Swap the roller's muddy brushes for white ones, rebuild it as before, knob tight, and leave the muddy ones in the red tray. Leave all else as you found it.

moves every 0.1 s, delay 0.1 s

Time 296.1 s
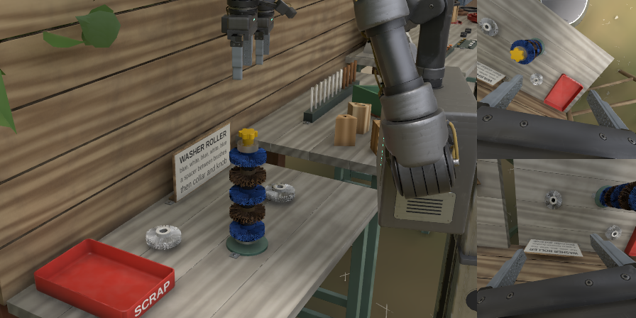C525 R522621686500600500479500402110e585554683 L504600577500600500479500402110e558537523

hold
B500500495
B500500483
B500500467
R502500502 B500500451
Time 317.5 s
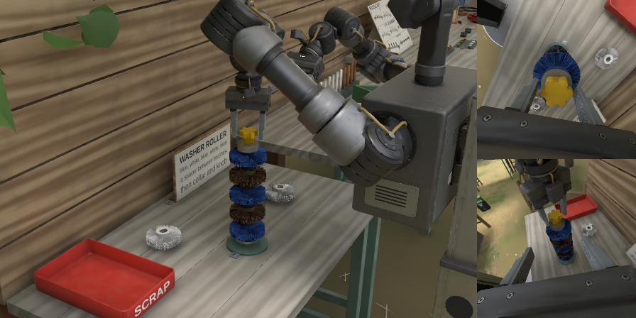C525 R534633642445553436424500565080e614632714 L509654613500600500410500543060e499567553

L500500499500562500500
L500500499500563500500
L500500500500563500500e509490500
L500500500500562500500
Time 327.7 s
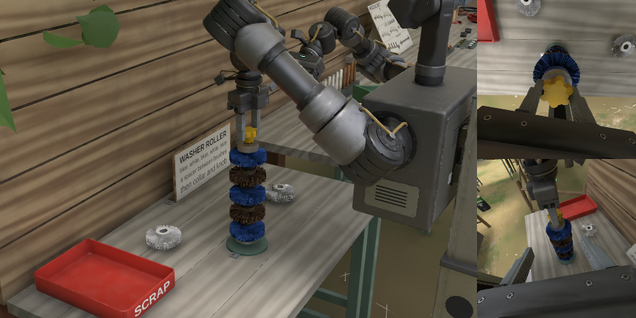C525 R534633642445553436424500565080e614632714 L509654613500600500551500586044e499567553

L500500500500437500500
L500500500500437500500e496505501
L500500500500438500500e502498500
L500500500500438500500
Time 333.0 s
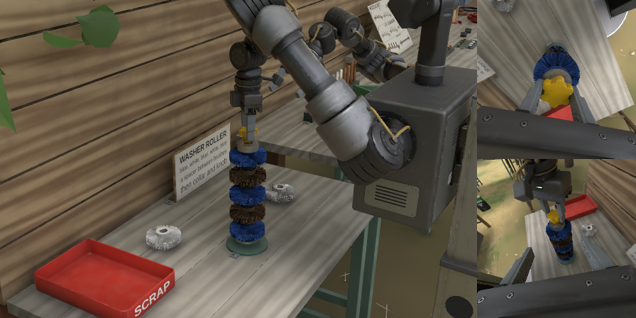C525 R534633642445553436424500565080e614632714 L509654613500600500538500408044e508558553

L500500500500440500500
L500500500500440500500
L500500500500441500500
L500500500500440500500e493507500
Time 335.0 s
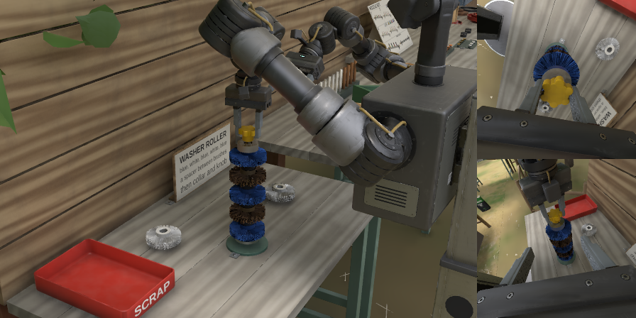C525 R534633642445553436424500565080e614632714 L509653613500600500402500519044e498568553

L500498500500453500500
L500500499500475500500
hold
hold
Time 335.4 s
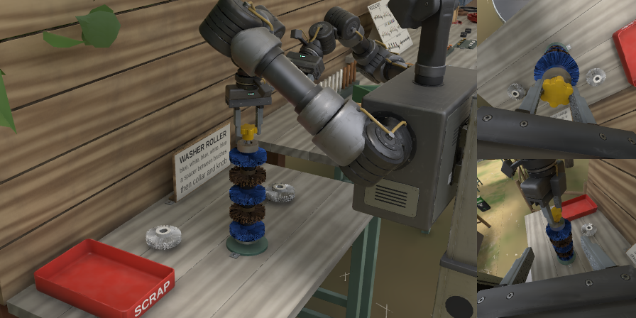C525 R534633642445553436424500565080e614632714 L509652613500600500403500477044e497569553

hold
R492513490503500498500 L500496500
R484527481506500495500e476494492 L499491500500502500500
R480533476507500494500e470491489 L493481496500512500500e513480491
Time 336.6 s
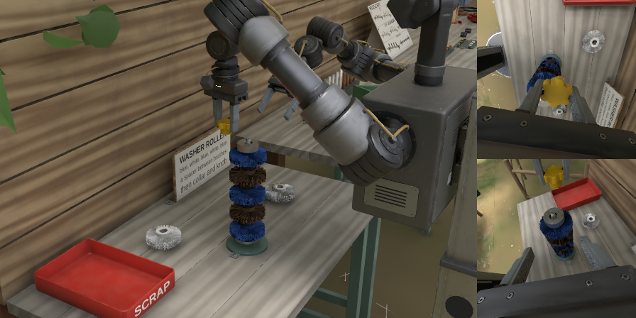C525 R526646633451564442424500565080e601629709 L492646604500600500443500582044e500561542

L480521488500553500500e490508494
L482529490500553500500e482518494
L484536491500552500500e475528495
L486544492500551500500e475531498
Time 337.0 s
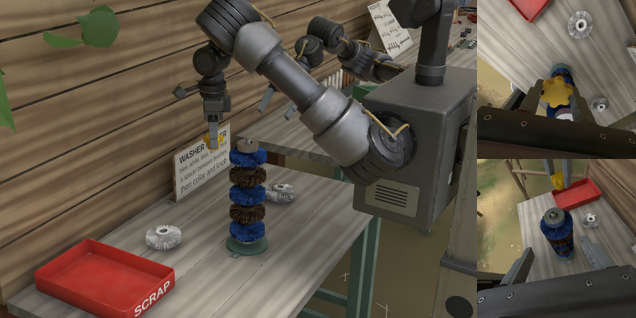C525 R526646633451564442424500565080e601629709 L485658599500600500513500599044e493567540

L488549493500551500500e475534500
L489552493500552501500e476538500
L490553493501553501500e478539500
L489553493500552500500e480540500
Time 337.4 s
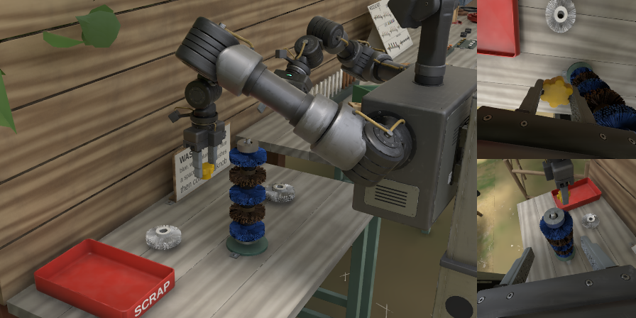C525 R526646633451564442424500565080e601630709 L480678597500600500575500566044e484582540

L489552493500552500500e481543500
L489553494500552500500e483543500
L490554494501551500500e485545499
L491554494500545500500e489541502
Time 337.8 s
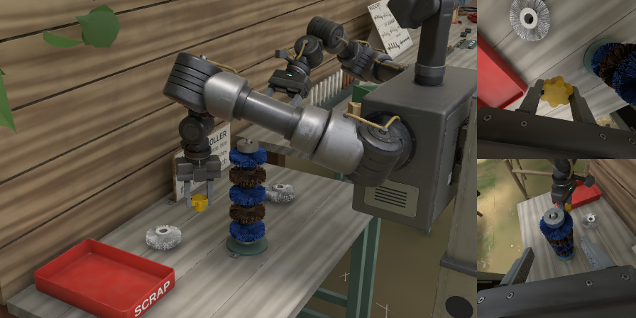C525 R526646633451564442424500565080e601629709 L476700594500600500600500501044e477599541

L492556494500539500500e491543503
L494555497501528501500e494543505
L497555498501517501500e496541505
L499548499500508500500e499536508
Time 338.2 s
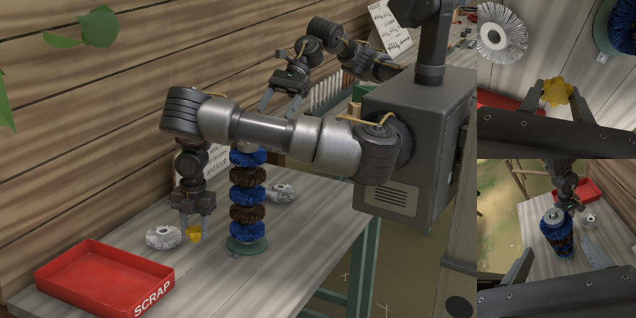C525 R526646633451564442424500565080e601629709 L473723593500600500592500460044e474617543

L500537500500503500500
L500522500
L500512500e499513500
Le499506499
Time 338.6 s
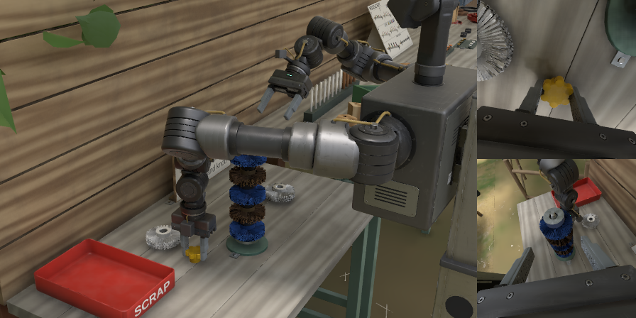C525 R526646633451564442424500565080e601629709 L473734593500600500590500457044e474625545

hold
hold
hold
R492505490 L500501500500500500523
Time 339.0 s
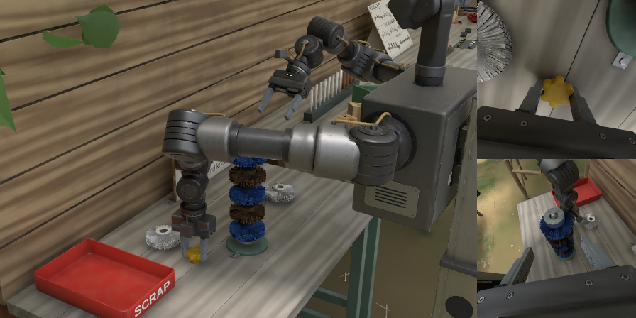C525 R526646633451564442424500565080e601630709 L473734593500600500590500457044e474626544

R484511480
R476516471
R473518468
R473520466
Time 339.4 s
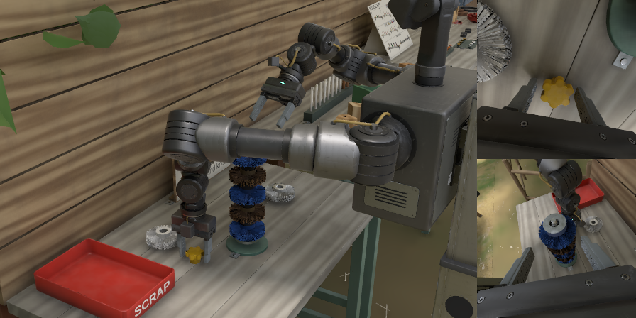C525 R518651623451564441424500565080e590633703 L473734593500600500590500457067e474626544

R475520468500500501500 L501499500
R480517474
R484513480
R491508489
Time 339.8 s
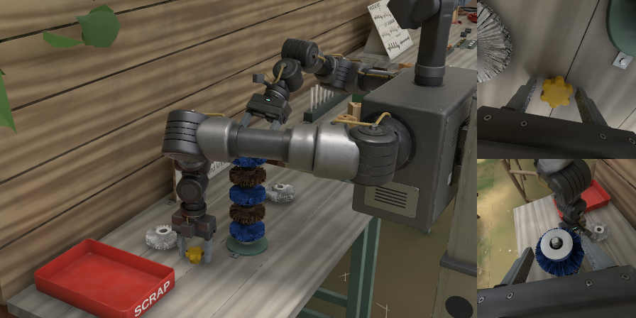C525 R509658613451564441424500565080e580637695 L473734593500600500590500457067e474626544

R496505494
hold
hold
hold
R500500500500500500460
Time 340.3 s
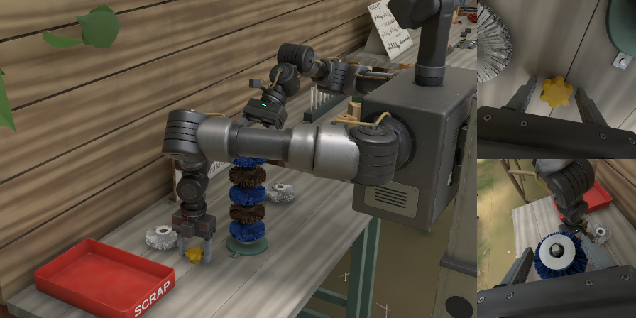C525 R508660611450564442424500565080e579638694 L473734593500600500590500457067e474626544

R500500500500500500460
R500500500500500500460
R500499500500500500460
R500499500500500500460
R500499500500500500490
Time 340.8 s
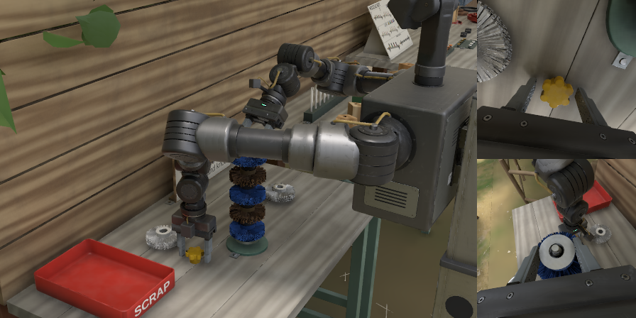C525 R508660611450564442424500565055e579638694 L473734593500600500590500457067e474626544

R500500500500500500490
R500500500500500500490
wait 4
R501482500 L500484500
R500464502 L500467500
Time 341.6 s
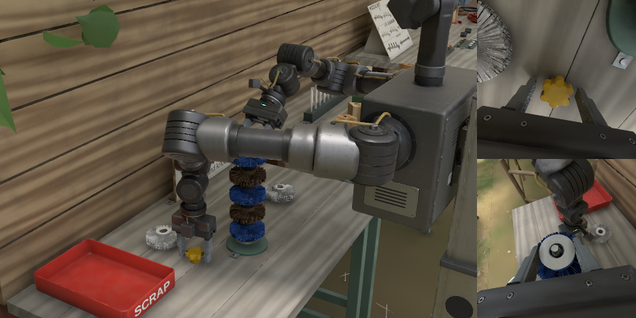C525 R507658611450564441424500565055e579637694 L473732593500600500590500457067e474625544

R497456512 L502452500502500499500
R493462525 L506448498504500498500
R489481540 L510447498508500496500
R486501549 L513448499512500494500
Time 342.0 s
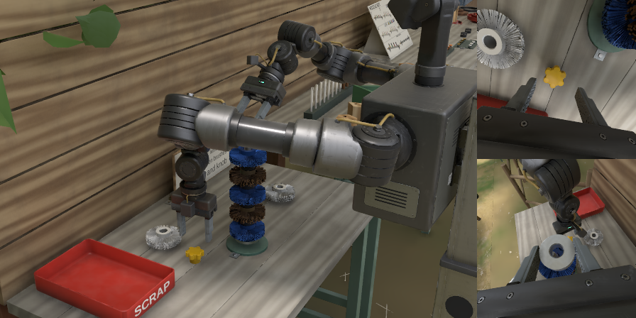C525 R505644620451564442424500564055e580626696 L475712592502600506591500457067e473612535

R486524549 L517449499515500493500
R488538540 L518450498517500492500
R492549527 L519451498518500492500
R495554516 L519451497518500491500
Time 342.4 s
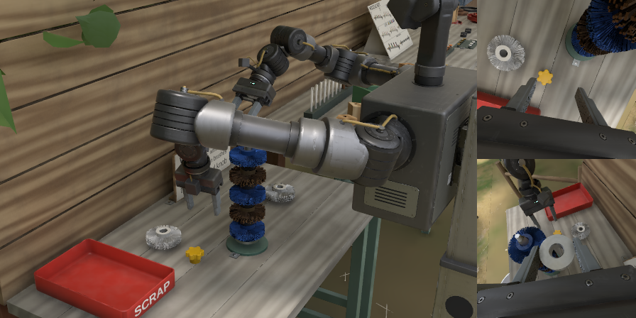C525 R501657637451564441423500564055e587634701 L482692591512595528591501458067e473605514

R497558510 L519450498518500491500e508493450
R498558508 L519450498517500492500
R499558507 L519450498517500492500
R499558506 L519450498517501492500
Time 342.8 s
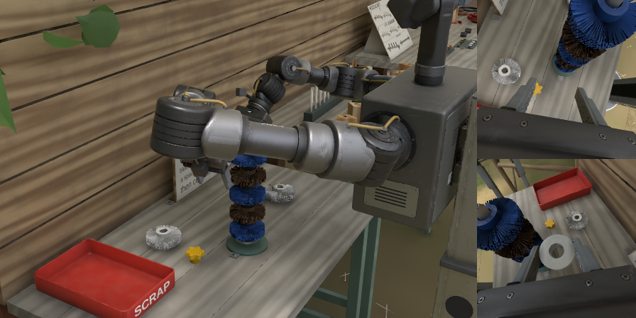C525 R499681640451564441424500564055e591648701 L490672590523584550591501458067e476603494

R499558506 L518451497517501492500
R498559506 L517452497516500492500
R499559506 L514461497514500493500
R499558505 L511471498510500495500e509502480
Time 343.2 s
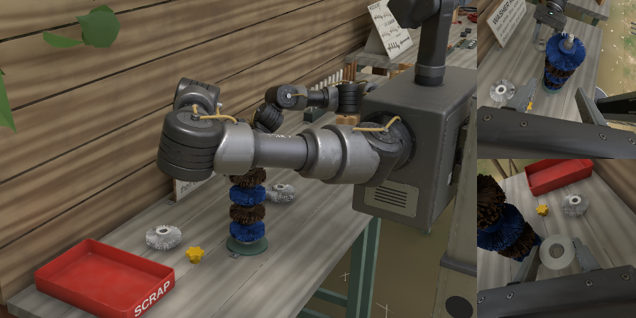C525 R499704643451564441423500564055e593660698 L496653589531568566591500458067e480606479

R499558504 L506485499505500497500
R500557502
R500550501
R500538500
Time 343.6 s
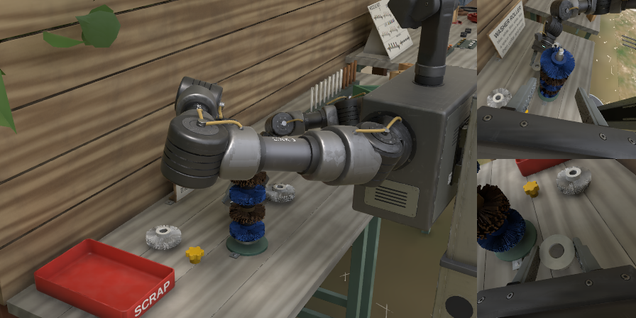C525 R499727644451564441424500564055e593670692 L497649589532565569591500458067e482606477

R500524501
R501513500
R501504500
hold
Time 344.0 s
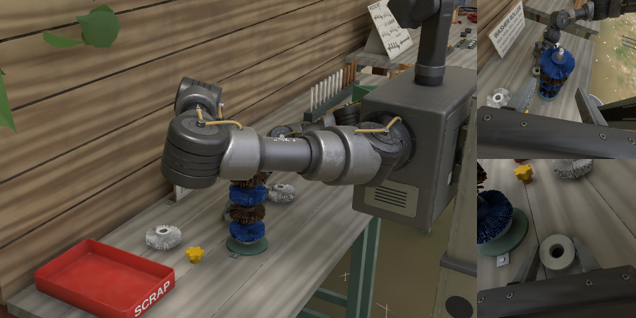C525 R499734644450564441424500565055e593672690 L498649589532565569591500458067e482606477

hold
R500501500500500500525 L505505512501501500500
L511510524
L515515534
L517517539
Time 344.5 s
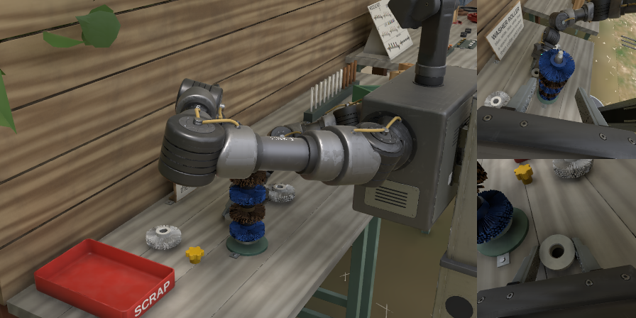C525 R499734644450564441424500565055e593672690 L500652595533564569590500457067e478606485

L517519539
L517519537e488502543
L514517531
L510513524
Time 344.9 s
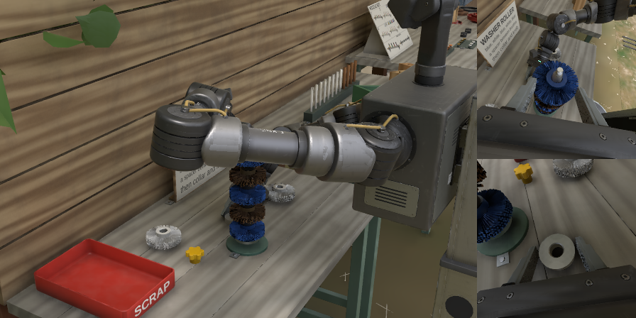C525 R499734644450564441424500565078e593672690 L507659610533564569590500457067e473607502

L506508514
L503504506
hold
hold
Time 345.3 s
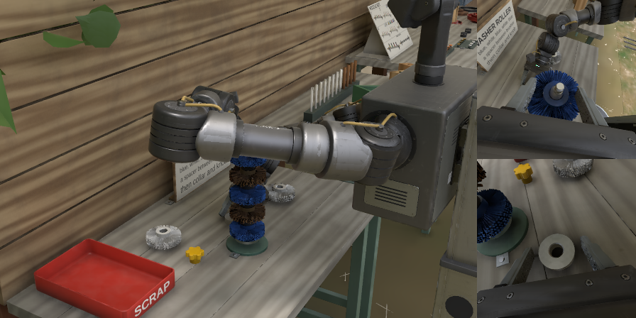C525 R499734644450564441424500565080e593672690 L510663615533564569590500457067e472608506

hold
L500500500500500500460
L500500500500500500460
L500500500500500500460
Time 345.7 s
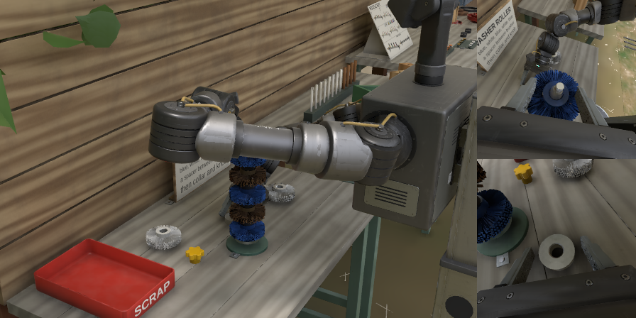C525 R499734644450564441424500565080e593672690 L510663615533564569590500457057e472608506

L500500500500500500460
L501500500500500500460
L500500500500500500490
L500500500500500500490
L500500500500500500490
hold
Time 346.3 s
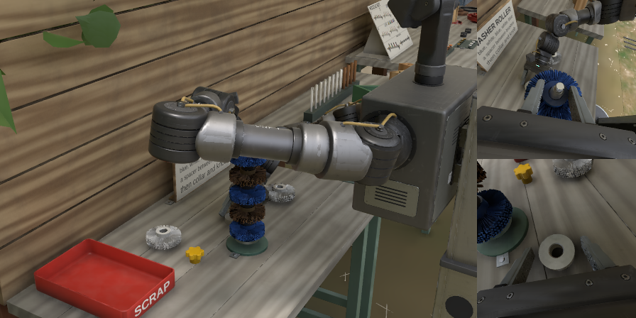C525 R499734644450564441424500565080e593672690 L510663615533564569590500457041e472608506

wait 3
R504485504 L500483500
R508469509 L500465500
R512455510 L501450500
R515452507500500500496 L500447498e510468494
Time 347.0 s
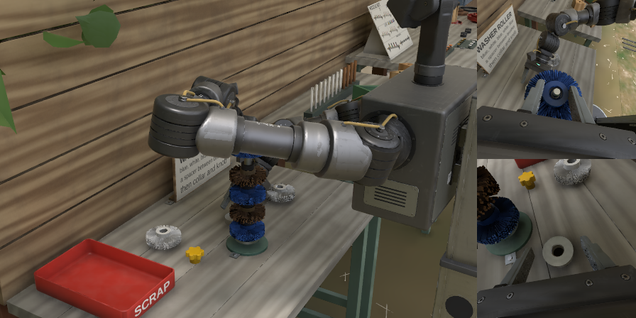C525 R501724646450564442424500565080e597668695 L510652615533564569590500457041e474602505

R517450500 L498451488500501500500
R518450494500500500493 L496460475500502500500
R519450489 L494477460500504500500
R519451487500499499497 L493495450500505500500
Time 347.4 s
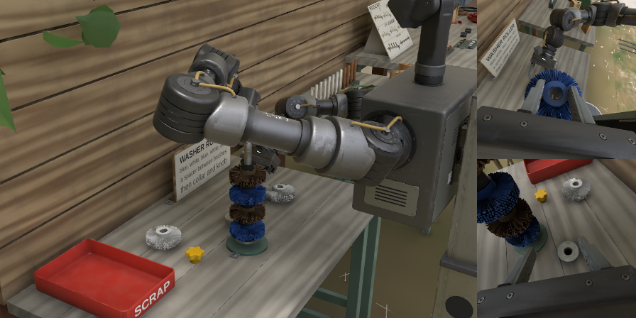C525 R508704645450564442424499565073e603660702 L508636606535564568589500455041e478595495

R520451487 L492511447500506500500
R519451487500500500496 L492522450500506500500
R520451487499500500500 L494534459500506500500e511523464
R520451487499499500497 L496544469500505500500e508524475
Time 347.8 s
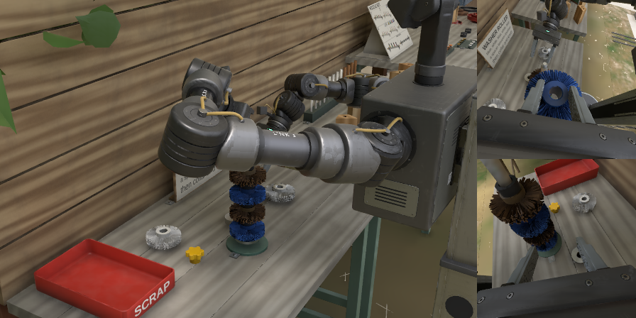C525 R516684639450564442424499565066e605651707 L505643586540564566585501448041e482604476

R520452487 L498551480499505500500e502523487
R519453488500500500497 L498554488499504500500e498522495
R517459490 L498555491500504500500e497521499
R513467492 L499555492500503500500
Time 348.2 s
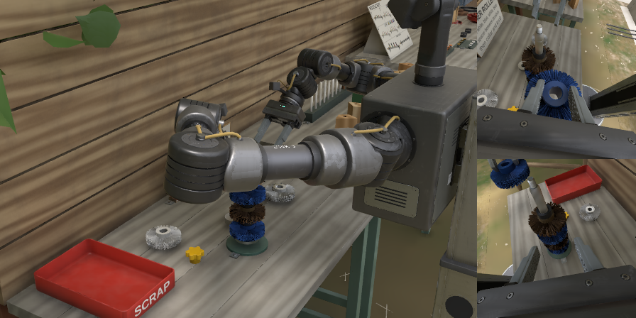C525 R524665635450564442424499565060e605641710 L504665580544564563582500442041e482613473

R508480494 L499555491500503500500
L499555491500503500500
L499555492500504500500
L499555492500504500500e495520509
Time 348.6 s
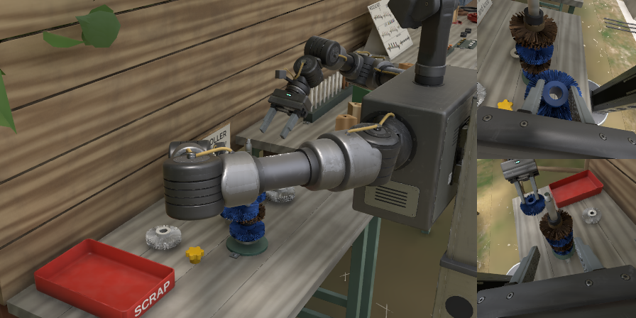C525 R526660633450564442424500565060e604637710 L503687577547564561579500438041e481622474

L499556493500503501500e493520511
L499555494500502501500e495520512
L499555496
L499554497
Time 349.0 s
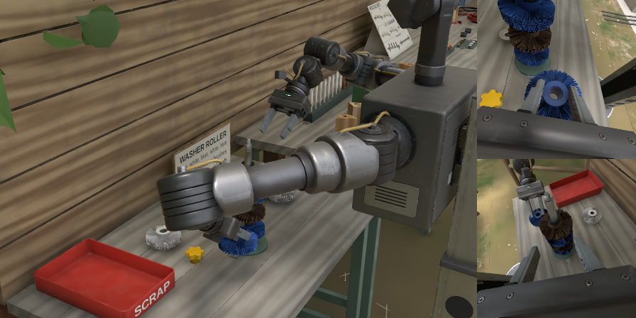C525 R526660633450564442424500565060e604638710 L503710574550564559576500435041e478631479

L500546498
L500536499500500500500
L500522500
L501512500
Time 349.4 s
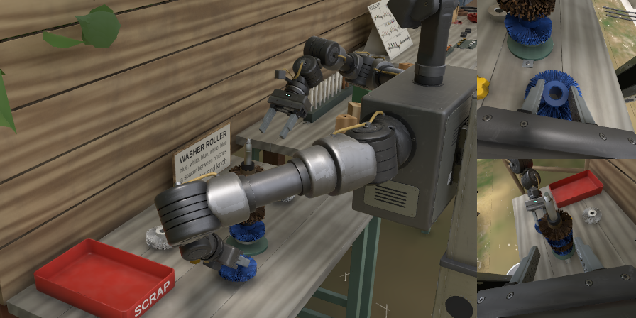C525 R526660633450564442424500565060e604638710 L503725574550564559576500435041e478639484

L500504500
hold
hold
hold
R492505491 L500501500499500500525
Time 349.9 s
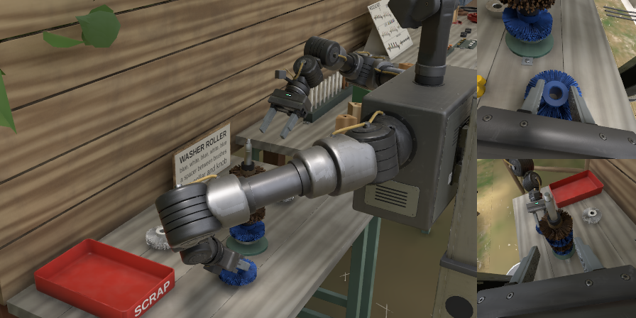C525 R526660633450564442424500565060e604638710 L503726574550564559576500435041e478640484

R484510480500499499500
R477515471
R474518468 L499500499
R474520467
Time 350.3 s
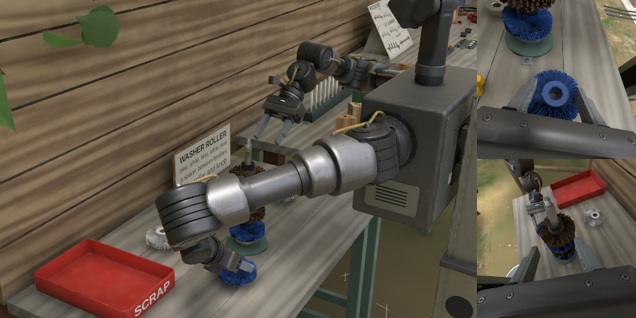C525 R519664625451565441423500564060e593641704 L503726574550564559576500435066e477640485

R475520468
R479517474
R484513480
R491508489
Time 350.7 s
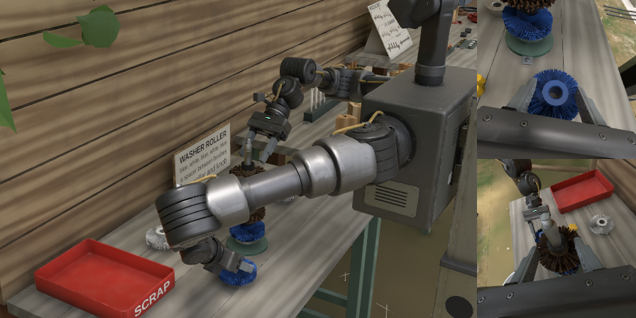C525 R509672613451565441423501564060e583646695 L503726574550564559576500435066e477640485

R496504495
R499501499
hold
R500500500
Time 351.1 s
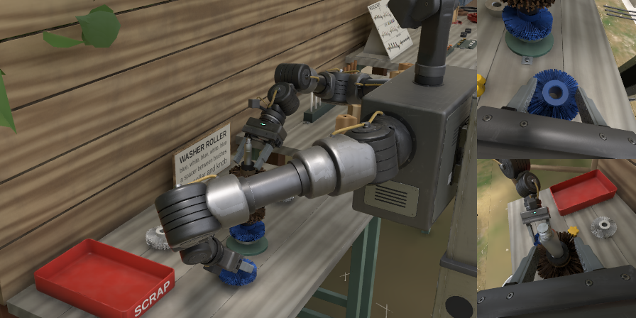C525 R507674611451565441423500564060e582647694 L503726574550564559576500435066e477640485

R500500500500500500460
R500500500500500500460
R500500500500500500460
R500500500500500500460
R500500500500500500460
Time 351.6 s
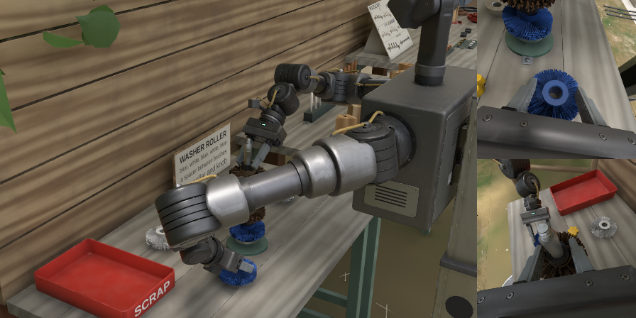C525 R507674611451565441423500564035e581647694 L503726574550564559576500435066e477640485

R500500500500500500490
R500500500500500500490
R500500500500500500490
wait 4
R501487500 L497486496
R501474500 L493470492
R501463500 L491456492
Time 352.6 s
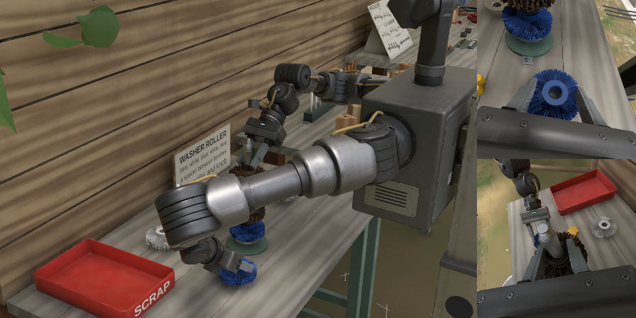C525 R507671611451564441423501564035e581643694 L502723573550564559576500435066e478637481

R500460499 L492452495500498500500e506474481
R500458500 L493449504500496500500e507475484
R501459502 L495450512500494500500e504477490
R506460511 L497450517500493500500
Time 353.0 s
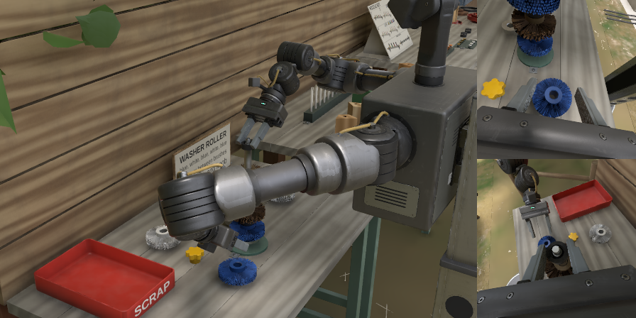C525 R508655611451565441423500564035e578631694 L499704572547564561579500439066e480627475

R513465522 L499451519500493500500
R521483535 L499450521500493500500
R526505542 L499450522500492500500
R524527541 L499451522500492500500
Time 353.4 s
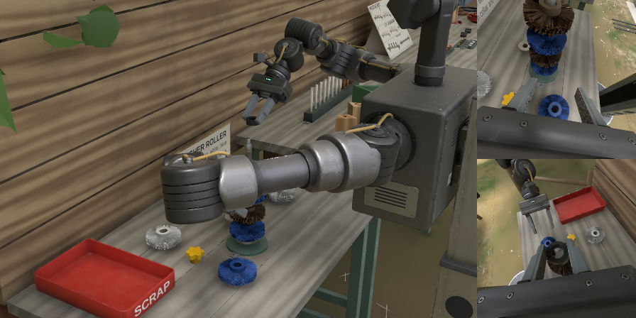C525 R514644621451565442424500564035e588627702 L498684580541564565585500447066e481620475

R519540533 L499453521500493500500
R513550521500500500500 L499460517500494500500
R508555513 L498469512501495499500e500483507
R505557508 L499482507501497499500e500489503
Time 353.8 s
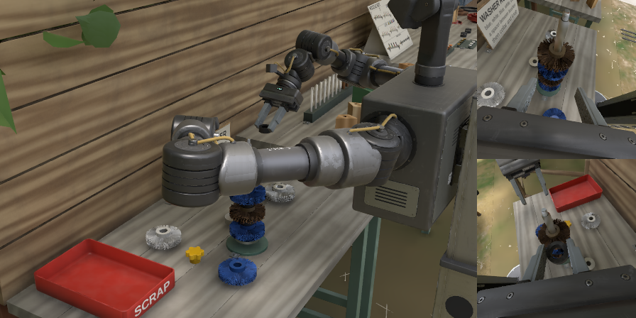C525 R521661633451564441423500564035e601641708 L498666588534565568590500456066e480613477

R505557508
R505558507
R504557507
R504557507
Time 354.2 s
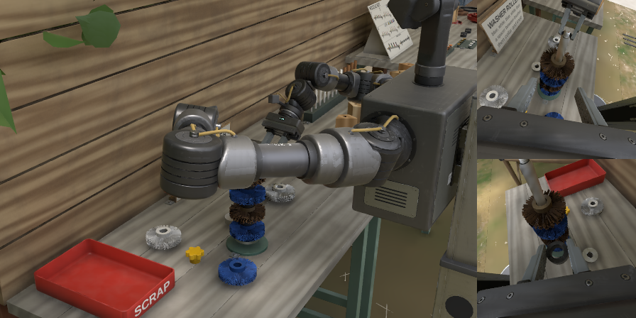C525 R523684636451564441423500564035e609656707 L498663589533564570590500457066e480612477

R504557507
R505558506
R504557506
R503558504
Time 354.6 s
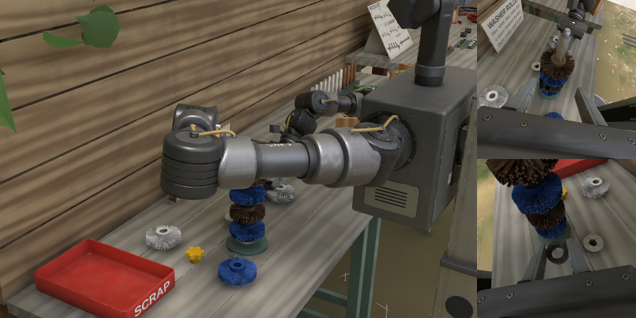C525 R525708638451564441423500564035e615669704 L498663589533564570590500457066e480612477

R501556502
R501549501
R500537500
R500524500
